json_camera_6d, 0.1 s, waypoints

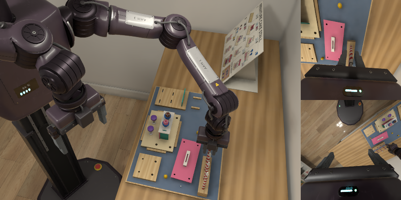R -163 81 716, 2 65 76, 70 -55 46, 110. L 228 197 1130, 2 65 76, 97 17 -17, 24. Base. Camera 1114, -2 -65 -76
{"right": {"position": [-0.163, 0.081, 0.716], "rotation": [-0.717, -0.522, 0.461, 0.696, -0.555, 0.455], "gripper": 0.110}, "left": {"position": [0.228, 0.197, 1.130], "rotation": [0.238, -0.742, 0.627, 0.971, 0.169, -0.169], "gripper": 0.024}, "base": [0.000, 0.000, 0.000]}

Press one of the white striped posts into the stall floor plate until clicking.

{"right": {"position": [-0.163, 0.081, 0.716], "rotation": [-0.717, -0.522, 0.462, 0.696, -0.555, 0.454], "gripper": 0.110}, "left": {"position": [0.228, 0.197, 1.132], "rotation": [0.242, -0.739, 0.628, 0.970, 0.174, -0.169], "gripper": 0.024}, "base": [0.000, 0.000, 0.000]}
